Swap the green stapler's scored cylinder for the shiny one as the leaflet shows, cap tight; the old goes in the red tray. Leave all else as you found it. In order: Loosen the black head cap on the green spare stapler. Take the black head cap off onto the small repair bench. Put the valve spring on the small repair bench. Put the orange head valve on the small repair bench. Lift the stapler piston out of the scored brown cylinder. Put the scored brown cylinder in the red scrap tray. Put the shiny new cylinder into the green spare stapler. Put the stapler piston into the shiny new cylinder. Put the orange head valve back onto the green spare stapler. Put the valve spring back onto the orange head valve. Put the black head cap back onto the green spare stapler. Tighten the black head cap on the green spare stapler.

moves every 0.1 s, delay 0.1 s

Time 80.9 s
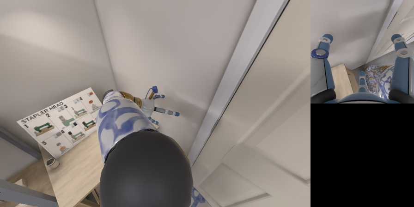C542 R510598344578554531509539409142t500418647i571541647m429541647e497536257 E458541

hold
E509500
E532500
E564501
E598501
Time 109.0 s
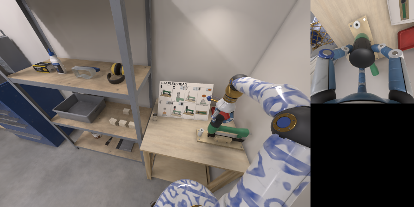C542 R594629357500600500580500560051t500467645i529516646m470516646e576548280 E518542

R501499500500447500500
R501499500500446500500
R501498500500446500500
R501498501500447500500
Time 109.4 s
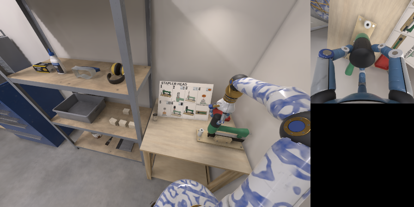C542 R594629357500600500513500599051t500467645i529516646m470517646e582550279 E518542

R501499501500447500500
R501499501500447500500e515507497
R501499501500447500500
R501499501500446500500
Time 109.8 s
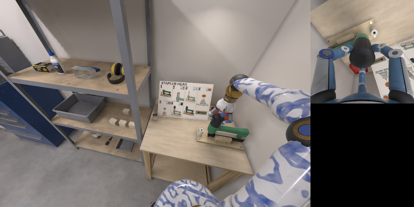C542 R594629357500600500439500579051t500467645i529516646m471517646e587553278 E518542

R500499501500446500500i465482481
R500499501500447500500e515510498
R500499501500446500500
R500499500500447500500
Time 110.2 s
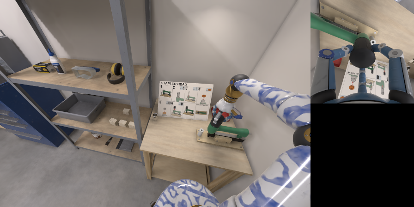C542 R594629357500600500401500513051t500467645i529516646m471517646e593557277 E518542

R500499501501446500500
R500499500501446500500e515513499
R500499500500447500500
R500499500500447500500
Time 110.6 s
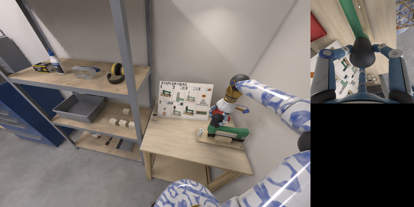C542 R594629357500600500422500438051t500467645i529517646m470517646e599562277 E518542

R500498500500449500500
R500496500501461500500
R500494500501474500500
R500495500500480500500e505506500
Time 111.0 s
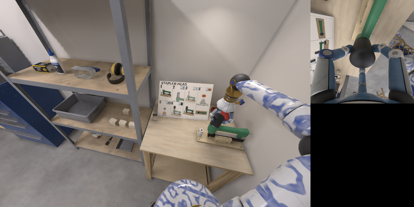C542 R594628357500600500475500403051t500467645i529516646m470517646e602565277 E518542

R500499500500482500500e505506501
R500500500500489500500
hold
hold
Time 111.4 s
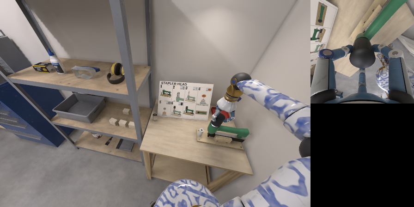C542 R594627357500600500496500400051t500467645i529516646m470517646e603567277 E518542

hold
R500489500i465482480
R500477500500501500500
R500468499500508500500
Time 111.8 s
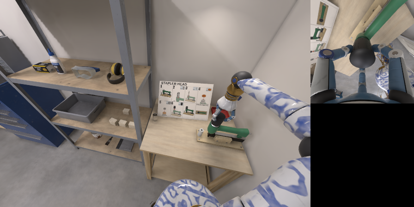C542 R594623357500600500495500400051t500467645i529517646m470517646e602565277 E518542

R499464500500515500500
R495469500500521500500
R490478501499525500500e487490504
R479489502499527500500e487491504
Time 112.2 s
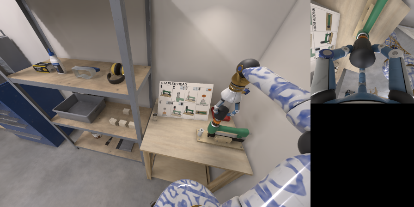C542 R592610358500600500467500406051t500467645i529517646m470517646e596560277 E518542

R468500503500529500500e485490504
R462507504500532500500
R462510504500533500500
R464515504500534500500
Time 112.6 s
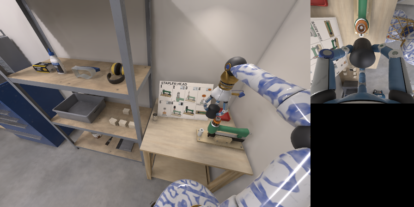C542 R577612359500600500428500430051t500467645i529517646m470517646e589555279 E518542

R466520503500535500500
R471526503500536501500
R475530502500536501500
R481534502500535501500
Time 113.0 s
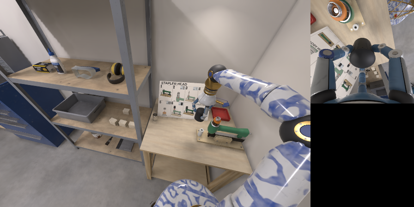C542 R565621360500600499405500470051t500467645i529517646m470517646e584553281 E518542

R485536501501534500500e495501508
R491537501501533500500t500526489i465483480
R494539500501531500500
R497540500500528501500
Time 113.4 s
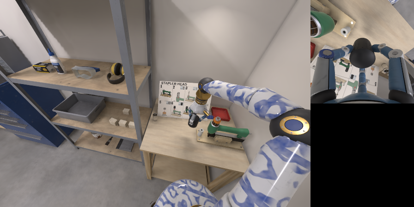C542 R559640360501600500403501525051t500467645i529517646m470517646e580554286 E518542

R499539500500526501500
R500539500500523500500
R500539499501519500500
R500538500501511500500
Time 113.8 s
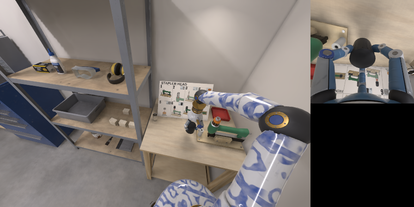C542 R559657360500600499417500556051t500467645i529517646m470517646e580557291 E518542

R500535500
R500527500
R500517499
R500511499
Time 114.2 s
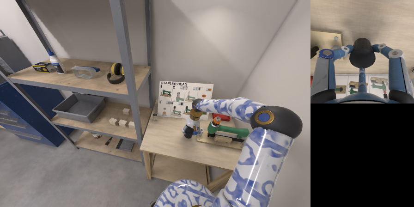C542 R559669360500600500419500559051t500467645i529517646m470517646e580562296 E518542

R500509500
R500506500
hold
hold
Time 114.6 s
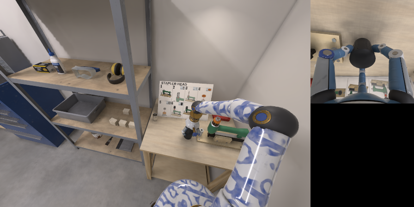C542 R559671361500600500419500559051t500468645i529517646m470517646e580563297 E518542

Rt500514496i481491493m519490493
Rt500500501i499500500m501500500
Rt500499500i501500500m499500500
Rt500498500i501500500m499500500
Rt500498499i501501500m499500500
Rt500498500i501501500m499501500
Rt500493500i506504500m495504500
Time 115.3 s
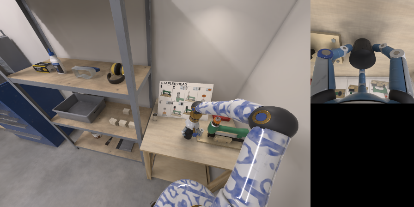C542 R559672360500600500419500559057t500464645i531518646m467518646e580563297 E518542

Rt500494501m494504501
Rt500495501m496503501
hold
R500494500e503499498
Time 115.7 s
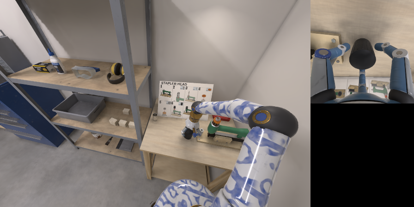C542 R559672360500600500419500559069t500458646i537522646m463522647e580563297 E518542

R500483500t500499500e502495493
R500472500500502500500
R500464500500506500500i500500501
R500458500500510500500t500506500i496497501m505497500
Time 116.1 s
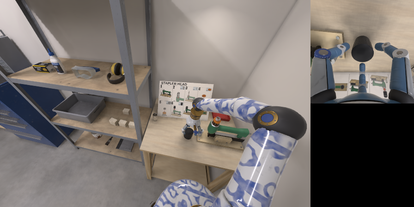C542 R559663360500600500420500560070t500457646i537522646m463522647e581560294 E518542

R501453500499513500500t500512500i491494500m510494499
R502450500499515500500t500512500i490494500m511494500
R505450500500516500500t500511500i489494500m511494500
R511451499500517500500t500504499i495497499m505497499
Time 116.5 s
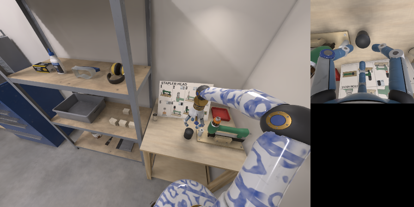C542 R560640360500600501436500577047t500470647i528516647m473516647e575550285 E518542

R519454499499517500500t500513495i483490493m516490493
R528459498499517500500t500502500i498498500m502498500
R536466497499516500500t500508498i489494496m511493496e506497490
R543474495500514500500t500496503i505503503m495503503
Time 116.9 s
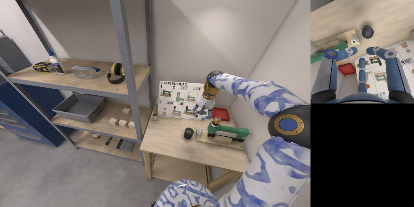C542 R571622359500600500457500590028t500477645i519511645m481511645e574547279 E518542

R548483495500512500500
R546491496499508500500
R540498496499504500500
R529506497
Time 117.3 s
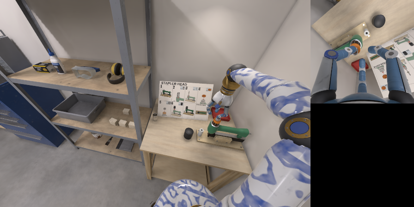C542 R589618358499600500468500595035t500474647i522513646m478513646e579548278 E518542

R515512498
R506512500
R502507500
hold
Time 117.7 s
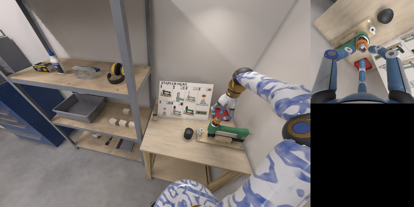C542 R594622357500600500468500595036t500474647i522513646m478513646e581549278 E518542

hold
hold
R499505500
R499511499
R500513499
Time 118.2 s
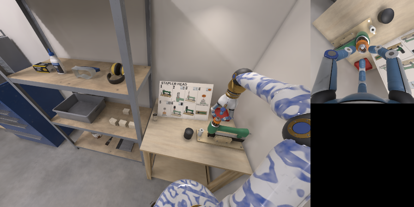C542 R593624357500600500468500595036t500474647i522513646m478513646e581550278 E518542

R500512499
R500507500
R500502500
hold
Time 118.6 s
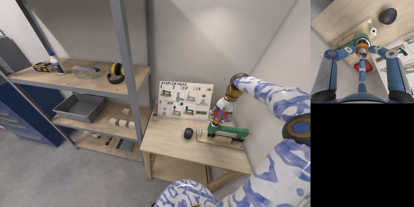C542 R594628357500600500468500595036t500474647i522513646m478513646e581550279 E518542

Rt500503500i498499501m501499501
Rt500509500i494496501m506496501
R500500500t500504500i497498500m503498500
Rt500505498i494496497m507496497
Rt500502500i497499500m503499500
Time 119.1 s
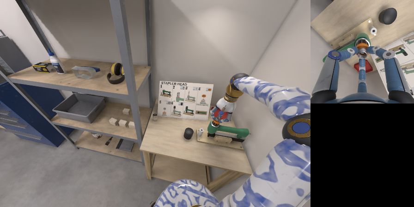C542 R594628357500600500468500595025t500480646i518510646m482510646e581550279 E518542

Rt500505500i496498500m504498500
Rt500501500i499500500m501500500
Rt500504497i494496496m506496496
Rt500507496i489494494m511494494
Rt500508496i489494494m511494494
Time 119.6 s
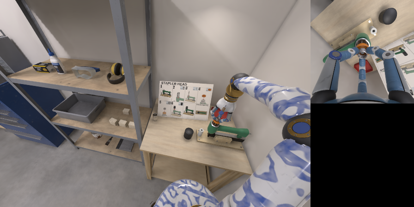C542 R594628357500600500468500595022t500482646i517509646m483509646e581550279 E518542

R500498500t500507497
R500490500
R499482499
R494482494500503500500
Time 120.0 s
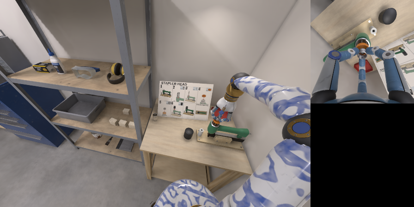C542 R593625357500600500468500595021t500482646i516509645m484509645e580549278 E518542

R487489487500505500500
R477499478500507500500
R470508471500509500500
R467518468500511500500e476483476
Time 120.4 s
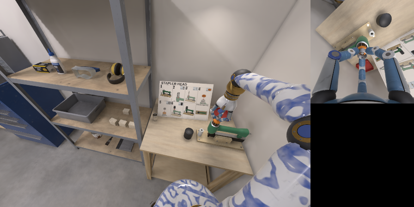C542 R586622350500600500476500597021t500482646i516509645m484509645e572542270 E518542

R469528469500511500500
R475539475499511501500
R481546482499511501500
R489551490500510501500
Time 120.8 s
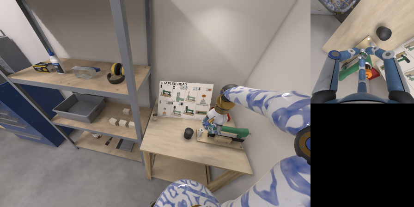C542 R575636338501600500493500600021t500482646i516509645m484509645e567539266 E518542

R495553495500509500500
R498554498500508500500
R499553500500507500500
R500549500
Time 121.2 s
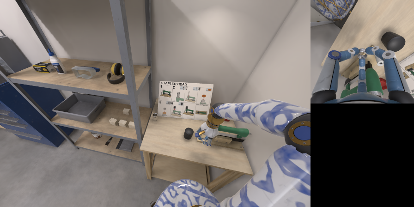C542 R572656336500600499505501600021t500482646i516509645m484509645e572543273 E518542

R500544500501501500500e516519524
R500532501
R500522500
R500514500
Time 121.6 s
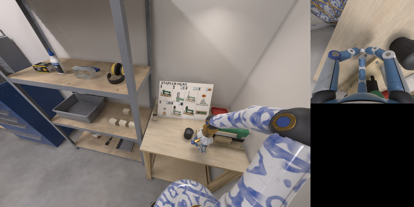C542 R572676336500600500508500600021t500482646i516509645m484509645e578552285 E518542

R501510500
R501505500
hold
hold
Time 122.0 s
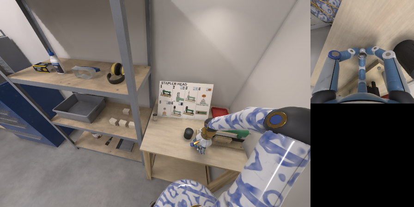C542 R572679336500600500508500600020t500482645i516509645m484509645e578553286 E518542

Rt500503499i495498498m506498498
Rt500499500i499500500m501500500
Ri501500500m499500500
Rt500498500i501501500m499501500
Rt500498500i502501500m498501500
Rt500497500i502501500m498501500
Rt500497500i503502500m497502500
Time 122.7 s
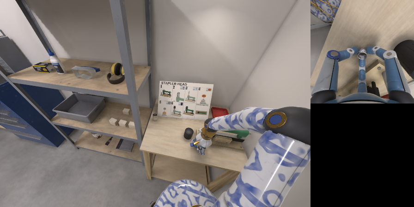C542 R572680336500600500508500600026t500479646i519510646m481510646e578553286 E518542

Rt500496500i503502500
Rm497502500
Rt500497501i502502501m498502501
R500494500
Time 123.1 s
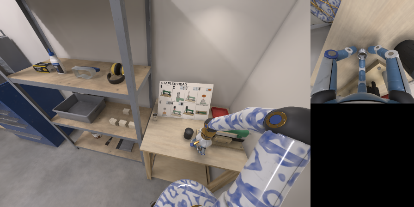C542 R573679336500600500508500600034t500475646i521512646m478512646e578553286 E518542

R500484500
R500471500500499500500t500494500i506503500m495503500
R500460500500496500500t500492500i507504500m493504500
R500452500500493500500
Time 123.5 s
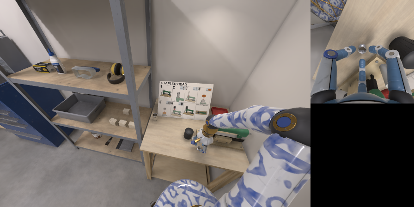C542 R572668336501600500506499600044t500470647i526515646m475515647e576548279 E518542

R500449500499491500500
R501449501499490500500
R501449501499490501500
R503449503499489501500
